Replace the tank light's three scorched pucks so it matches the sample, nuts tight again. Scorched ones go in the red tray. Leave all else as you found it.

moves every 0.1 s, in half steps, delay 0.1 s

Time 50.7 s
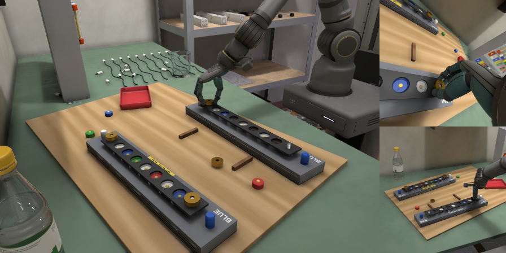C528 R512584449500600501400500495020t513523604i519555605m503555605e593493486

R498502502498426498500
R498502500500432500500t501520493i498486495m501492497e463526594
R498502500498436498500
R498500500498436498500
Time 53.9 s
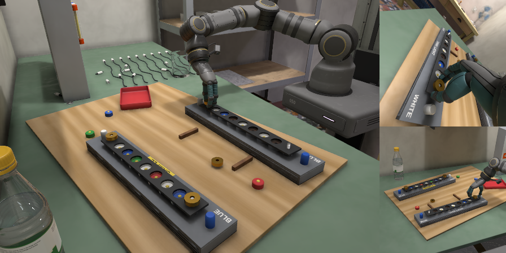C528 R512584449499600501521501402033t513516605i517562605m503562605e564534520

R500500500498626500500
R500500500498618500500
R500500500498606500500
R498500500498590500500
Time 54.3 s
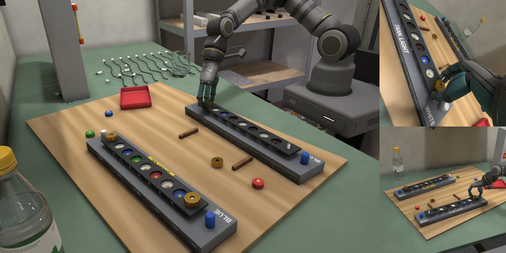C528 R512584449500600501447501415033t513516605i518562605m503562605e577515524

R498500500500578500500
R498498500500570502500
R498498500500566502500
R496496500500566502500m501499500
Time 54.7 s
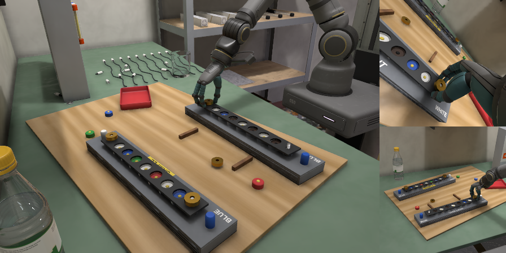C528 R512585449500600501414501450033t513516605i518561605m503563605e587497504

R496496500500568500500e526484424
R498496502500576500500
R498496504500586500500m500497499
R496496502500602502500
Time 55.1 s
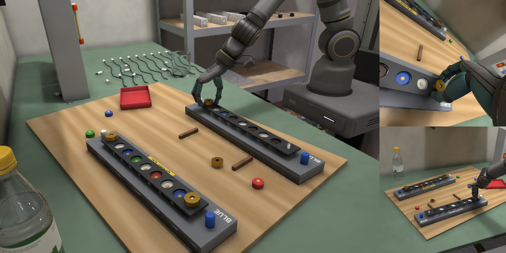C528 R512584449501600500400501491033t513516605i518561605m504562606e593493489

R496498500500616502500
R496500500500626500500
R500502502500628500500
R500502502500630498500m500501500e429560450
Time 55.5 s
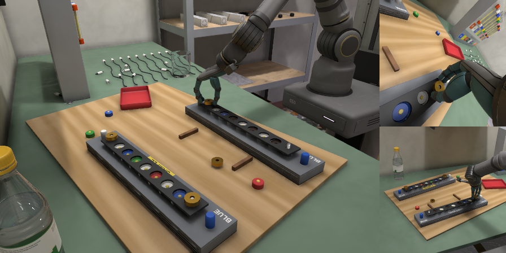C528 R511583450500600500419500559033t513516605i518561605m504561605e588496480

R502502502502630498500
R500502502500630498500
R502502502502628500500
R502502502500626500500
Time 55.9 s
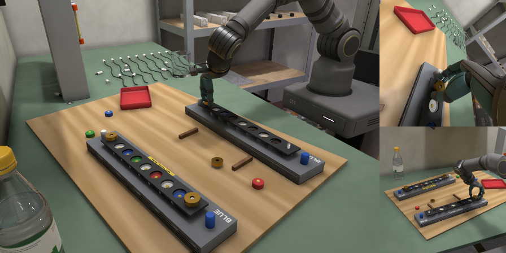C528 R511584450500600499488501599033t513516605i518561605m504562605e576507471

R502500502500620500500
R500500502500582498500
R500498502500540498500
hold
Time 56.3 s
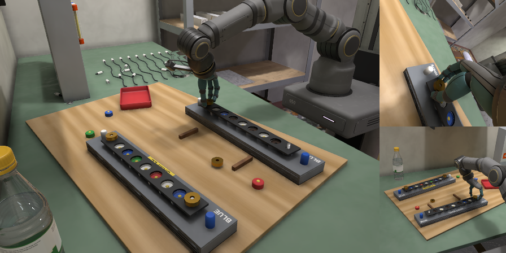C528 R512584450500600500550500586033t513516605i518561605m504562605e567522466

hold
hold
R500500502500496500500t500503500i500497500m500498500
R500500502500490500500t500505500i500495500m500495500
R500498502500480500500t500505500e504484508
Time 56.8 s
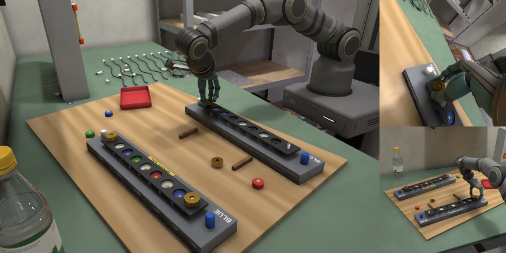C528 R512584450501600500552500586032t513517605i518561605m504562605e566523466

R500498502500470500500t500505500i500495500m500495500
R500498502500446500500t500500499i500495500m500495500
R500500500500420502500i500497500m500495500
R500498498500396502500t500503500i500499500m499500500
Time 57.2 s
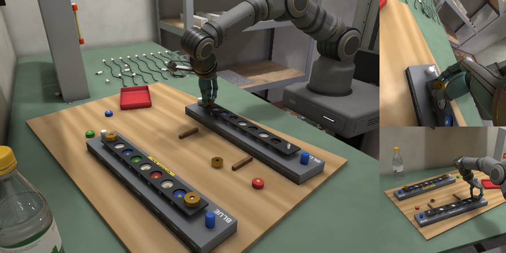C528 R512584450501600500535500594024t513520605i518556606m504556605e568519467

R500498498500382500500t500509499i499497499m500500499
R498498498500374500500t500513498i499494498m500498499e563424545
R500498500500372500500t500514496i499491497m500496498
R500498500500372500500
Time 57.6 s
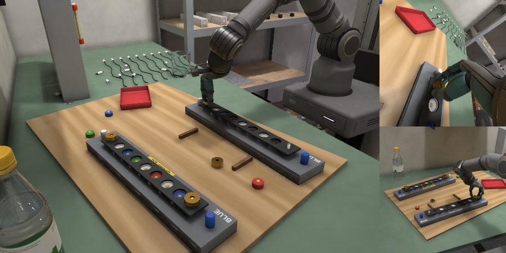C528 R512584450501600500466500594022t513521605i518555606m504556605e578505472

R500498500500372500500m500496499
R500498500500372500500
R500498502500374500500
R500500502498386500500
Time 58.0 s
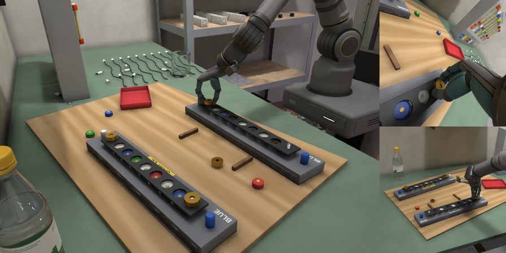C528 R512584449500600501409500541021t513521604i517555605m503556605e590495481

R500500502498400500500
R500500502498416500500e491502561
R498500502500426500500
R498502502500432498500
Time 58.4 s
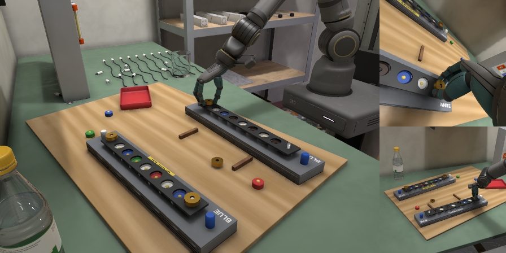C528 R512584449500600501403500476021t513522604i517555605m503556605e593493490

R498500502498434498500t499512497
R498500502498434498500
R498500502496432498500
R496498502498424498500
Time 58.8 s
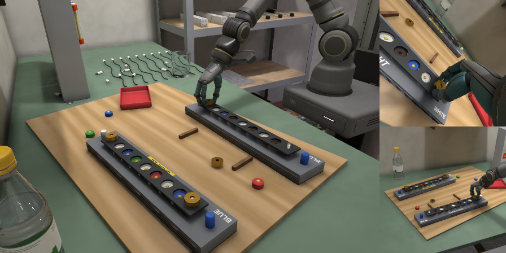C528 R513584449499600502422501437021t513522604i517555605m503556605e587498507

R496498502498414498500
R496498502498398498500
R496500504498384498500
R496500504498374496500e419624489
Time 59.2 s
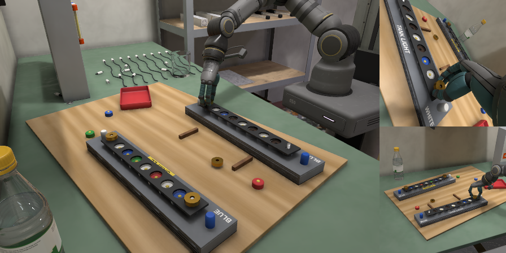C528 R513584449499600501464501407021t512521604i517554605m503556605e576517524

R498500504500372496500
R498500502500372496500
R498500502500372498500
R498500502500372498500
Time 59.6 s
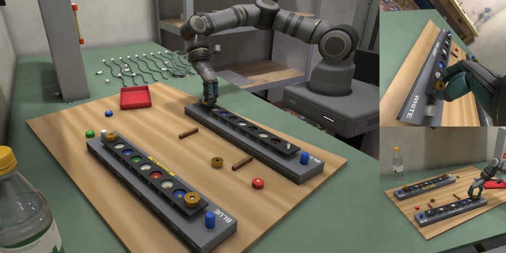C528 R512584450499600500541501409021t512521604i517554605m503556605e562535518

R500498502500378498500
R502498502502416496500
R502498500502458496500
R502498502
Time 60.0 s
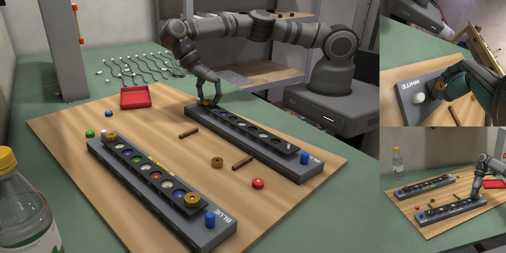C528 R512584450499600499591500460021t512521604i517554605m503556605e555540496

hold
hold
R500498500500504500500t500507499i500496499m500498499
R498500496500508500500t501500500i500501500m500499500
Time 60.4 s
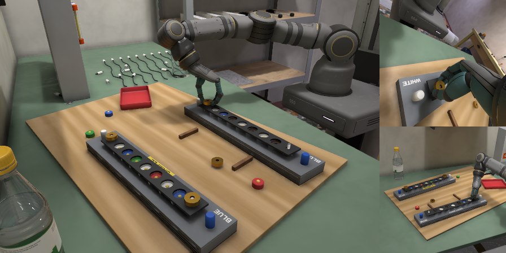C528 R512584450500600500593500464021t512521604i517554605m503556605e555540494

R496498496500518500500t500499500m500501500
R498500498500534500500t500499500i500501500m500502500e500502534
R498500500500566500500t499498500i500502500m500503500
R500500500500598500500t499497500i500502500m500503500
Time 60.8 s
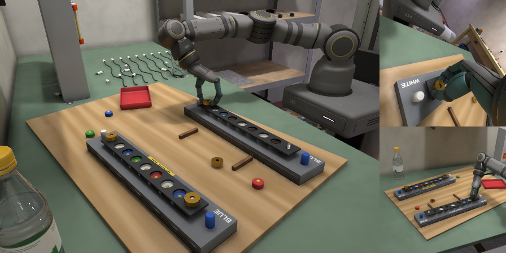C528 R512584449500600500589500455025t513519605i518556605m503557605e555540496

R500498500500620500500t500496500i500504500m500504500e543472628
R502498500498626500500t500498500
R500498500498628500500i500503500
R500500498498628500500
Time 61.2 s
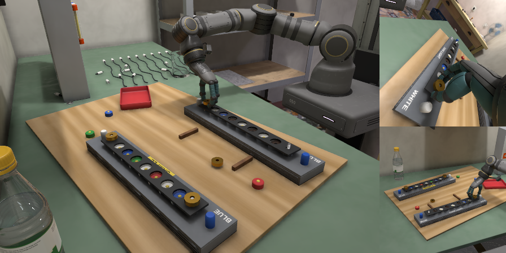C528 R512584449499600501542501409032t512516605i518560605m503561605e561536517

R500500498498628500500
R500502500498624500500
R500502500498612500500t500501500
R500502500498598500500
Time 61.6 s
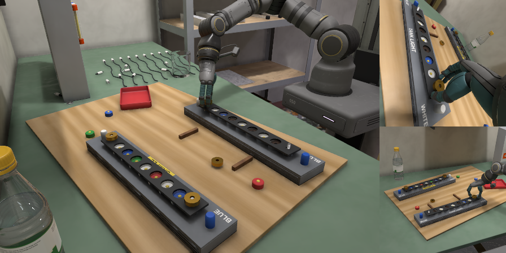C528 R512584449500600501465501406033t512516605i518562605m503562605e575518524

R498500500498582500500
R498498500498574500500
R496498500500568500500
R498496500500566502500e542458395
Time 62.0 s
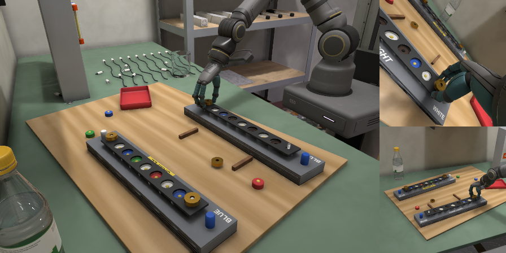C528 R512584449501600500421501439032t513517605i518562605m503562605e586499507

R498494500500566502500
R498496500500568500500
R496496500500576500500
R496498500500588500500
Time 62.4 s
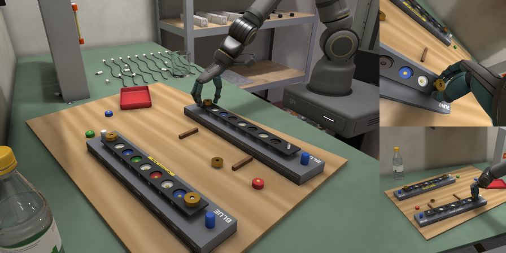C528 R512584449500600500403501476032t513517605i518562605m503562605e592493490

R496498502500604502500
R498500502500616502500
R498500502502624502500
R500502502500626500500e435550452
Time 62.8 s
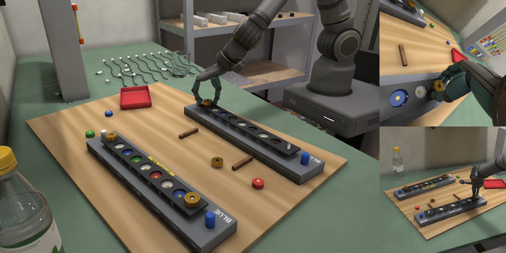C528 R511583449500600500407500536032t513517605i518562605m503562605e590495481

R500502502500626498500
R502502502500626498500
R502502500500626498500
R502502502500626498500
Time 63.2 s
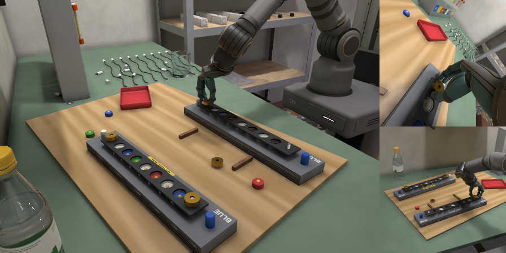C528 R511583449500600500460500592032t512517605i518562605m503562605e579504473

R502502502500626500500
R502500502500618500500
R502498502502580500500
R500498502500538498500
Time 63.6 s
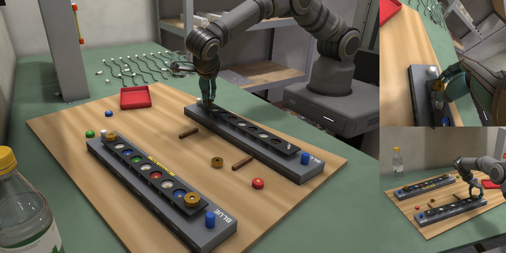C528 R511584449500600500537500593032t512517605i518562605m503562605e568519466

hold
hold
R500498502500500500500
hold
hold
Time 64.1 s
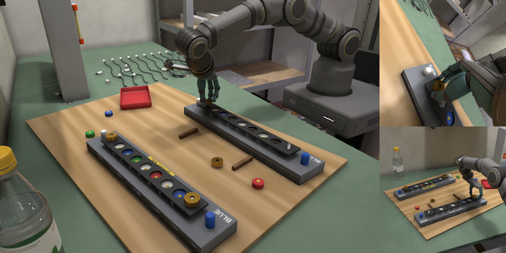C528 R511584450500600500552500586032t512517605i518562605m503562605e566524465

R498500500500496500500t500504500i500497500m500497500
R498500498500490500500t500506500i500495500m500495500
R498500498500482500500i500495500m500495500
R498498500500470500500t500500499i500495500m500495500e508478508
R498498500500446500500t500499500i500495500m500495500
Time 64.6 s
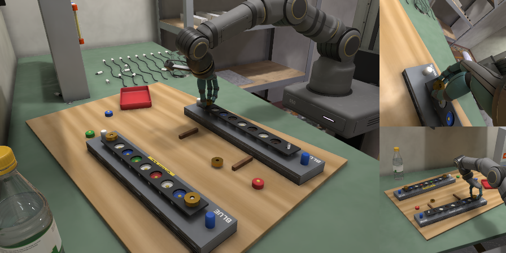C528 R511584449501600500547500588025t513520605i518557605m503557605e567523465

R498500500500420500500t500502500i500499500m500499500
R500500498500396500500t500509499i500497499m500499499
R500500498500380500500t501513497i500494498m500497498
R500498500500374500500t501513496i500492497m501496498
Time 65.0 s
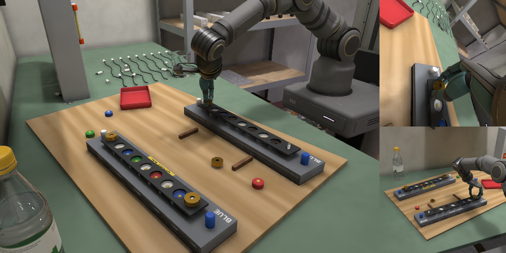C528 R511584449501600500505500600023t513520605i518556606m503556606e572513468

R500498500500372500500e565426554
R500498500500372500500t500513497i499492498m501495499
R500498500500372500500
R500498500498372500500
